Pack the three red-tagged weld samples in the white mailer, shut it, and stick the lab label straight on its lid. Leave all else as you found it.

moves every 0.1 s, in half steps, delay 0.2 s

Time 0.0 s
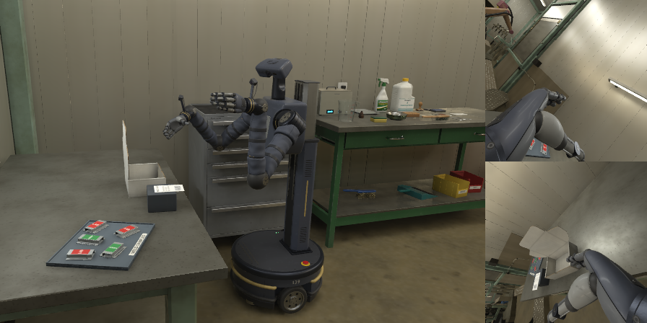C516 R421606759528513405410537478096t515488623i521606624m504606625r487607622l472604602e472646851 L472553644400501491492529595096t515512623i521394624m504394625r487393622l472396602e520641669

hold
R500496500 L500496500
R500486500e500486500 L500484500e500486500
R500470500e502470501 L500470500e502470501
R502456501e500458500 L502458501e502458501
R502448501e496454500 L502450501e496450496
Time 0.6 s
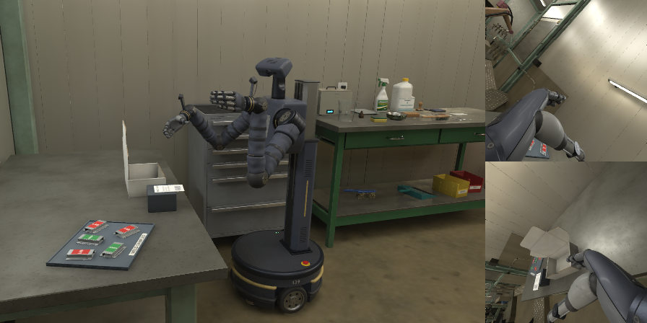C516 R420602759528513405410537478096t515488623i521606624m504606625r487607622l472604602e472643851 L472549644400501491492529595096t515512623i521394624m504394625r487393622l472396602e520638669

R500450500e494454499 L500450500e494450495
R500458500e498458499 L500456500e496456498
R500460500e500460500 L500460500e500460500
R500460500e500460500 L502460501e502460501
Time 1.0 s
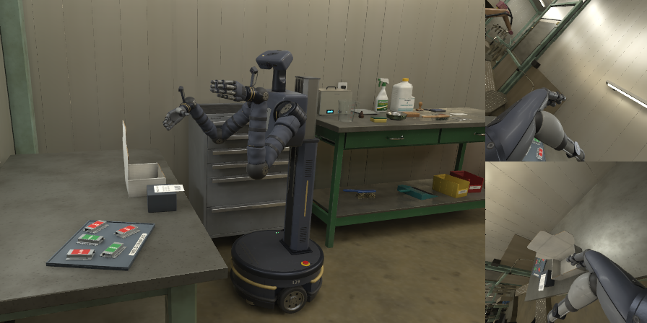C516 R421592759528514405410537478096t515488623i521606624m504606625r487607622l472604602e471633851 L472539644400501491492529595096t515512623i521394624m504394625r487393622l472396602e519627668

R500458500e500458500 L500458500e500458500
R500460500e502460501 L500460500e502460501
R500458500e500458500 L500458500e500458500
R500460500e500460500 L502458501e500460500
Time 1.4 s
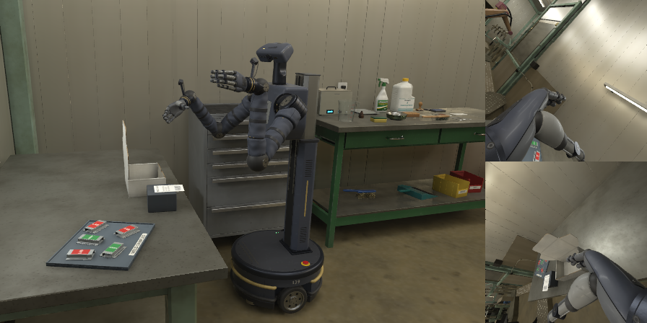C516 R421583759528513405410537478096t515488623i521606624m504606625r487607622l472604602e471624851 L472530644400501491492529595096t515512623i521394624m504394625r487393622l472396602e519618668

R500460500e502460501 L500460500e502460501
R500468500e506464501 L500468500e506470505
R500480500e508474502 L500482500e507482508
hold
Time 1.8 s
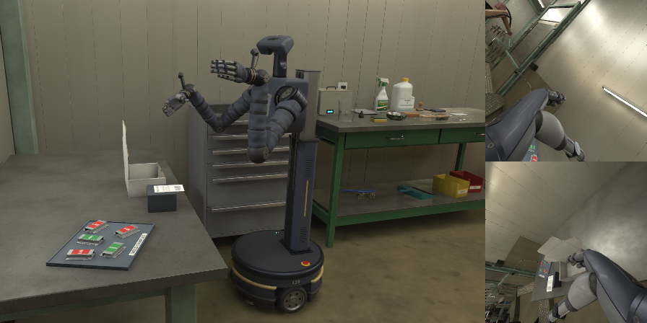C516 R421575759528513405410537478096t515488623i521606624m504606625r487607622l472604602e471616851 L472522644400501491492529595096t515512623i521394624m504394625r487393622l472396602e520610668

hold
hold
hold
hold
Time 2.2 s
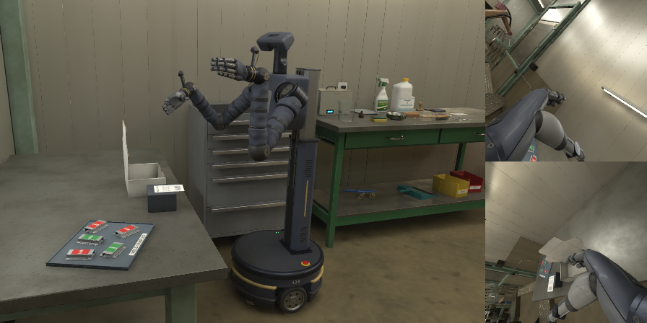C516 R420574758528513405410537478096t515488623i521606624m504606625r487607622l472604602e472615851 L472522644400501491492529595096t515512623i521394624m504394625r487393622l472396602e520610669

B500500502
B500500507
R500500500 B500500516
B500500527
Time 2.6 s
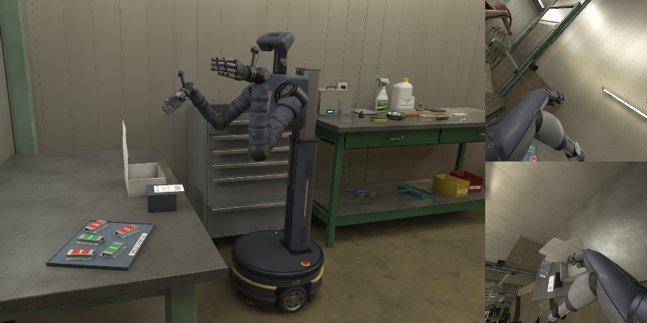C516 R421574758529513405410537478096t515488623i521606624m504606625r487607622l472604602e471615850 L473521643400501491491529595096t515512623i521394624m504394625r487393622l472396602e521610669

L504500497 B500500536
R502498496 B500500544
L504498497 B500500551
R501500498 L503498499 B500500558
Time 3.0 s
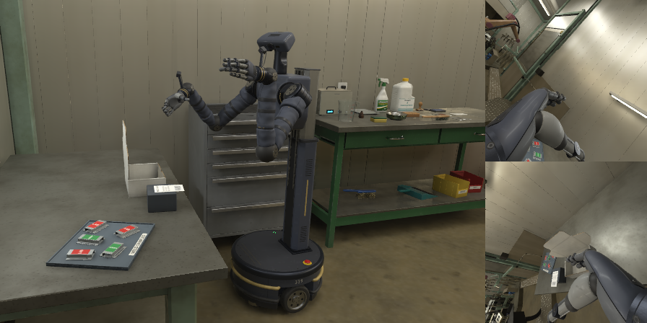C516 R424574741540513409413537467096t515488623i521606624m504606625r487607622l472604602e465615841 L490521634402501479480529594096t515512623i521394624m504394625r487393622l472396602e532610665

B500500564
B500500570
L503500499 B500500574
B500500578
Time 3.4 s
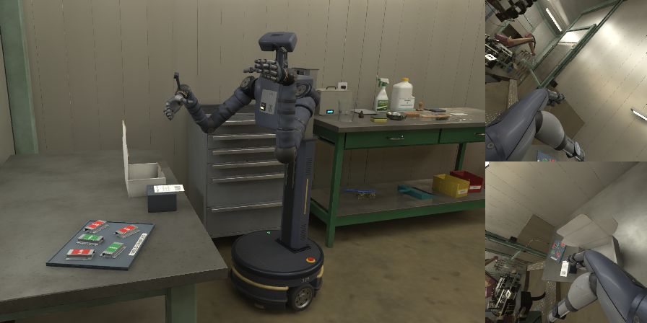C516 R434574714557513419421537451096t515488623i521606624m504606625r487607622l472604602e454615821 L520521622408501460462529588096t515512623i521394624m504394625r487393622l472396602e554609662

R503498499 B500500580
B500500582
B500500582
R500500500 B500500582
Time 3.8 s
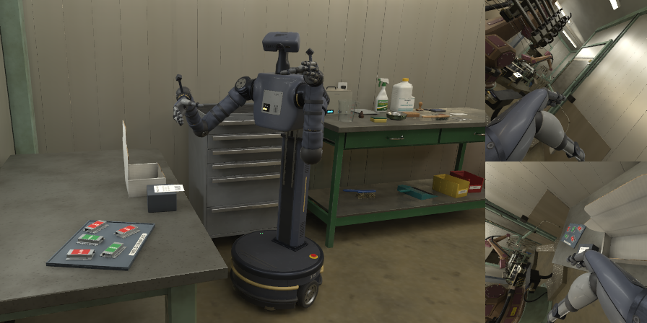C516 R454574686575513435436537433096t515488623i521606624m504606625r487607622l472604602e447615795 L559521617421501439442529576096t515512623i521394624m504394625r487393622l472396602e582609664

B500500580
B500500578
B500500573
B500500568
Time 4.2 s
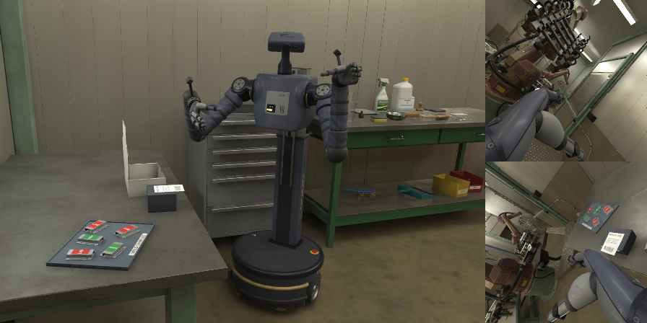C516 R479574663588513455453537420096t515488623i521606624m504606625r487607622l472604602e447615767 L598521621437501422426529560096t515512623i521394624m504394625r487393622l472396602e609609672

B500500563
B500500557
R497500501 B500500549
R496500503 L497500501 B500500540
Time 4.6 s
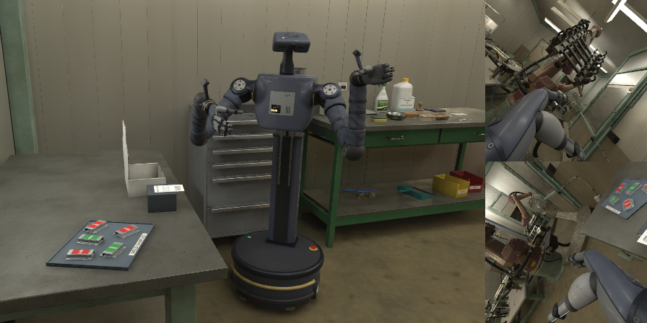C516 R501574650595513472469537413096t515488623i521606624m504606625r487607622l472604602e451615745 L626521631453501412416529546096t515512623i521394624m504394625r487393622l472396602e629609683

B500500532
B500500523
L498498499 B500500514
R497500501 L496500498 B501500505
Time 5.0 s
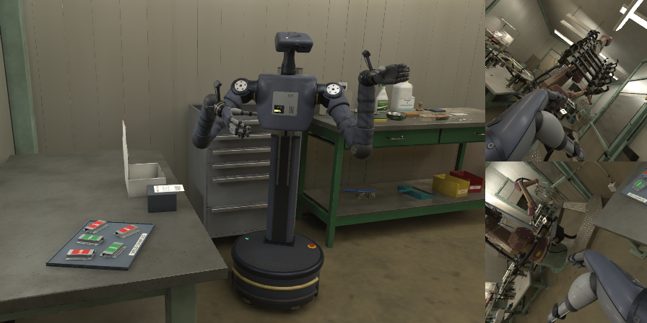C516 R512574645597513480476537410096t515488623i521606624m504606625r487607622l472604602e455615735 L637521637460501408412529538096t515512623i521394624m504394625r487393622l472396602e638609691

L496500498 B506500501
B516500499
B527500499
B537500500
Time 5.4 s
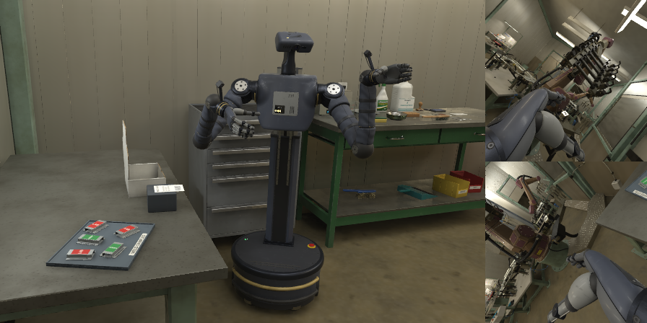C516 R512574643597513480477537410096t515488623i521606624m504606625r487607622l472604602e454615731 L638521635461501408412529537096t515512623i521394624m504394625r487393622l472396602e638610689

B545500500
B553500500
B559500500
L499500497 B564500500
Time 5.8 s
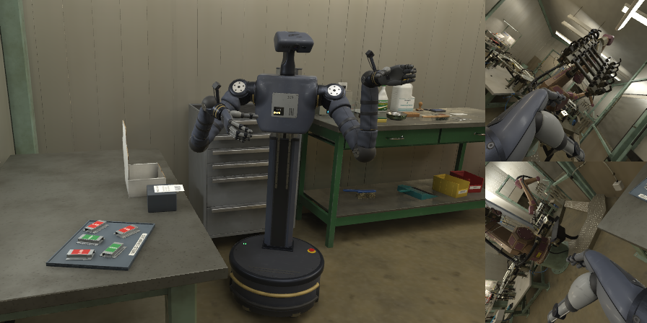C516 R509574624597513480477537410096t515488623i521606624m504606625r487607622l472604602e451615712 L635521616461501408412529538096t515512623i521394624m504394625r487393622l472396602e635609670

B567500499
B568500499
B567500500
B565500500
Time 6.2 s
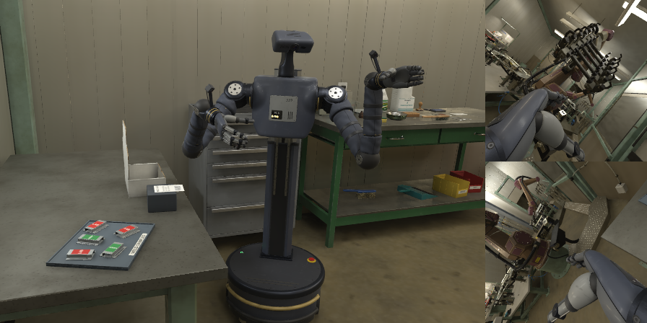C516 R504574595597513480477537410096t515488623i521606624m504606625r487607622l472604602e446615684 L629521587461501408412529538096t515512623i521394624m504394625r487393622l472396602e629609642

B561500500
B555500500
B547500500
B539500500
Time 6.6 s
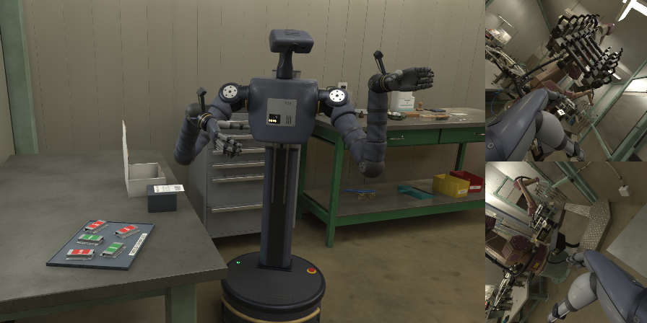C516 R499575569597513480477537410096t515488623i521606624m504606625r487607622l472604602e441615658 L624521561461501408412529538096t515512623i521394624m504394625r487393622l472396602e625609616

B529500500
B519500500
hold
B502500497
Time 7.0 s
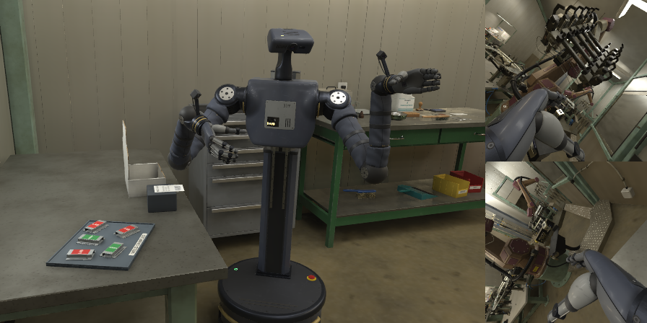C516 R496575555597513480477537410096t515488623i521606624m504606625r487607622l472604602e439615645 L622522547461501408412529538096t515512623i521394624m504394625r487393622l472396602e622609603

B500500490
B500500482
B499500474
R496500500 L496500498 B500500467
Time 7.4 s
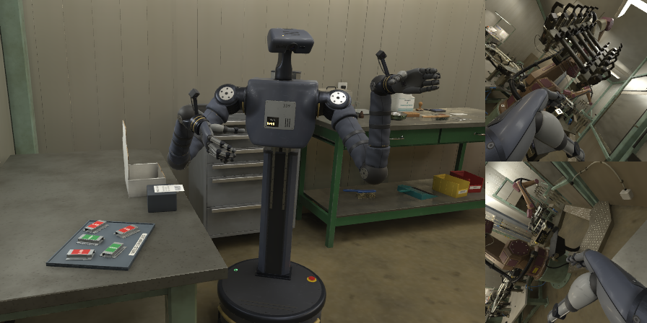C516 R493574558597514478474537411096t515488623i521606624m504606625r487607622l472604602e438615648 L618521546458501409413529540096t515512623i521394624m504394625r487393622l472396602e620609600

L497498501 B500500459
B500500453
B500500447
B500500441
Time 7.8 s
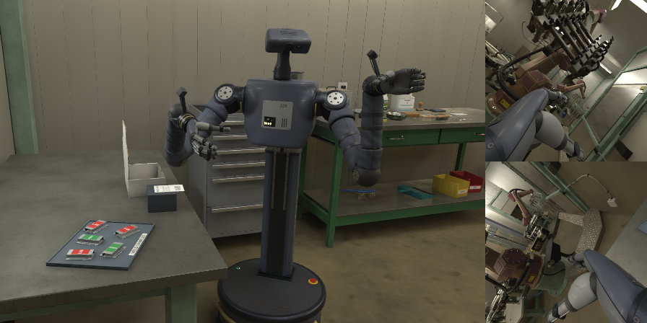C516 R478574565593513467464537414096t515488623i521606624m504606625r487607622l472604602e433615661 L601521538448501415418529550096t515512623i521394624m504394625r487393622l472396602e609609592

L497500501 B500500436
R499500502 B500500431
B500500427
R499500502 B500500423
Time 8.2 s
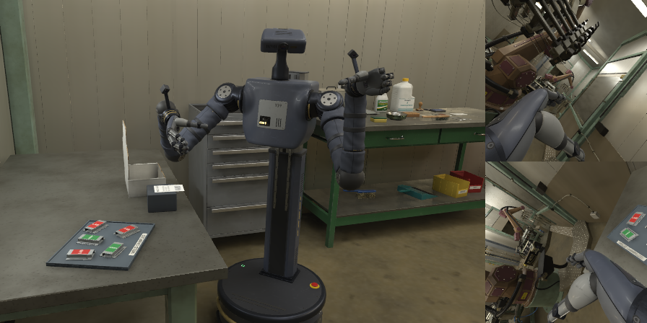C516 R455574579585513450449537423096t515488623i521606624m504606625r487607622l472604602e430615682 L571521530433501426429529564096t515512623i521394624m504394625r487393622l472396602e589609582

L500500500 B500500420
B500500418
B500500417
B500500416
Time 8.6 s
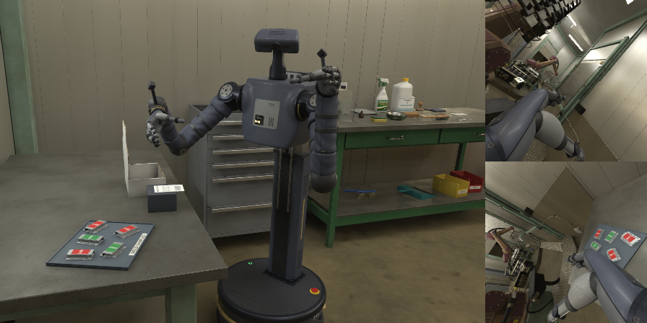C516 R429574608569513429430537439096t515488623i521606624m504606625r487607622l472604602e431615710 L527521529416501446449529581096t515512623i521394624m504394625r487393622l472396602e562609574

B500500415
B500500416
B500500418
B500500420
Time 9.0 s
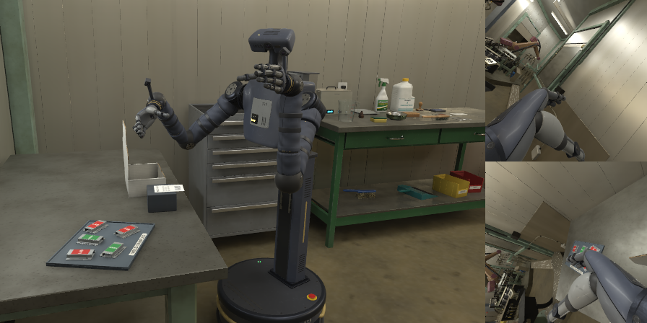C516 R412574639549513414417537459096t515488623i521606624m504606625r487607622l472604602e440615737 L488521539405501469471529591096t515512623i521394624m504394625r487393622l472396602e533609574

B500500423
B500500426
B500500430
B500500435
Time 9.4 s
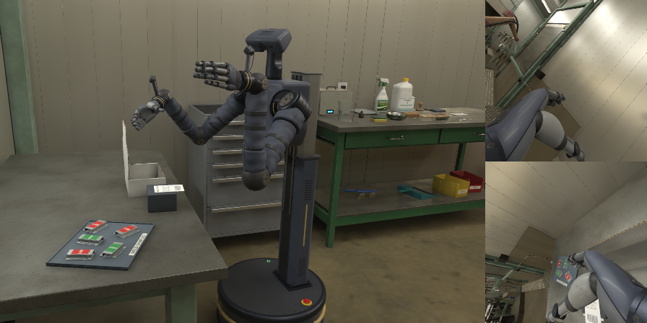C516 R404574671528513405410537479096t515488623i521606624m504606625r487607622l472604602e454615760 L455521556400501492492529595096t515512623i521394624m504394625r487393622l472396602e506609579

B500500441
B500500447
B500500453
B500500459
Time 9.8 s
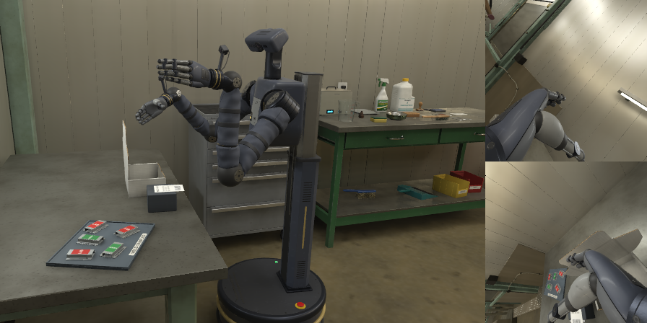C516 R403574695511513402407537495096t515488623i521606624m504606625r487607622l472604602e469615776 L433521573400501509509529595096t515512623i521394624m504394625r487393622l472396602e487609588

R499500497 L503500499 B500500466
B500500474
L502500496 B500500481
B500500489
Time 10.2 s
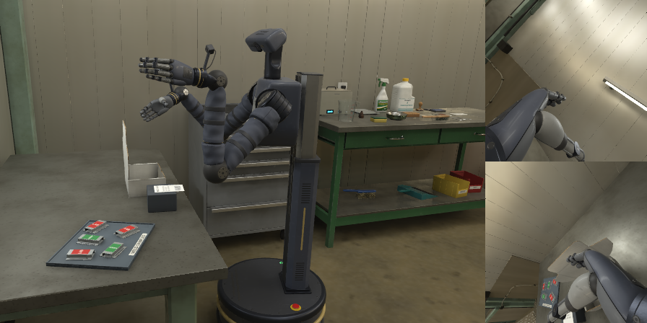C516 R404574709502513401407537504096t515488623i521606624m504606625r487607622l472604602e478615783 L423521584402501519518529594096t515512623i521394624m504394625r487393622l472396602e477609595

R501498498 L502500496
hold
R501500498
hold
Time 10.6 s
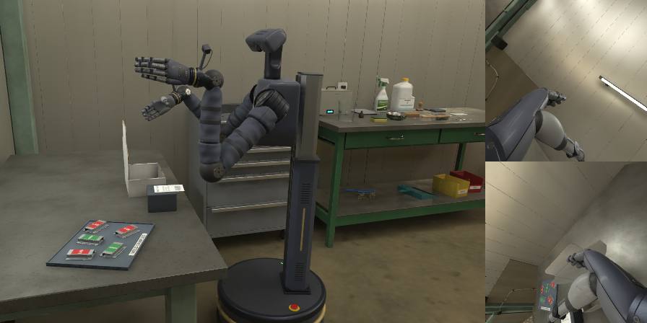C516 R405574710500513401407537505096t515488623i521606624m504606625r487607622l472604602e480615784 L422521585402501520519529594096t515512623i521394624m504394625r487393622l472396602e475609596

R500500500
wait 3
Li499500500m500510500r500504501
Li497500500m500534493r500524499l501512505
Li495500500m501555471r501557481l505543504
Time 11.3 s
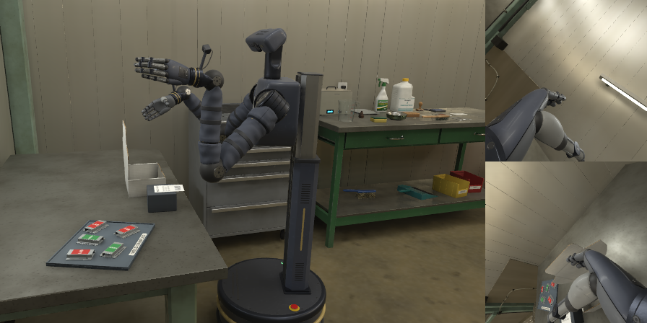C516 R404574710500513401407537505096t515488623i521606624m504606625r487607622l472604602e480615784 L422521585402501520519529594096t515512623i521394624m504394625r487393622l472396602e475609596

Li495500500m502548457r502559455l507562480
Lm502526462r502537451l505549456
Lm501507480l503521459
Lm500502493
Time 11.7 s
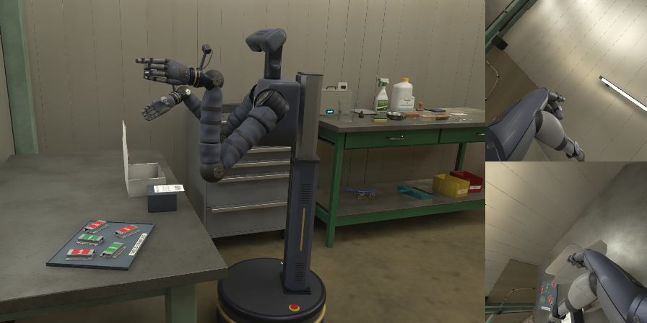C516 R404574710500513401407537505096t515488623i521606624m504606625r487607622l472604602e480615784 L422521585402501520519529594073t515512623i516395624m505453590r489457590l478453595e475609596

Lm500500495r501500498l500499492
Lr501500498
Rm500498500 Ll500499497
Ri498500500m500481499r500489501l500498501 Lr500499496
